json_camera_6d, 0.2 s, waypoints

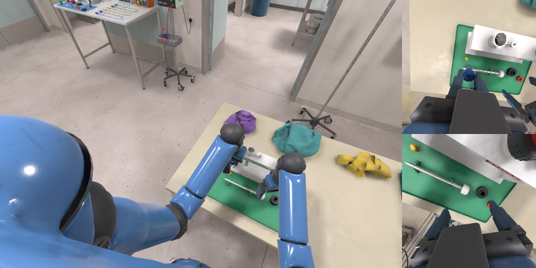R 282 237 778, 0 64 77, 99 -11 9, 94. L 131 109 808, 14 48 86, 88 34 -34, 28. Base. Camera 867, 0 -64 -77
{"right": {"position": [0.282, 0.237, 0.778], "rotation": [-0.140, -0.761, 0.633, 0.990, -0.106, 0.091], "gripper": 0.094}, "left": {"position": [0.131, 0.109, 0.808], "rotation": [0.458, -0.806, 0.374, 0.877, 0.342, -0.338], "gripper": 0.028}, "base": [0.000, 0.000, 0.000]}

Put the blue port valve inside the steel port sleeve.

{"right": {"position": [0.282, 0.237, 0.778], "rotation": [-0.134, -0.761, 0.634, 0.991, -0.101, 0.087], "gripper": 0.094}, "left": {"position": [0.196, 0.050, 0.800], "rotation": [0.465, -0.772, 0.433, 0.879, 0.341, -0.334], "gripper": 0.000}, "base": [0.000, 0.000, 0.000]}
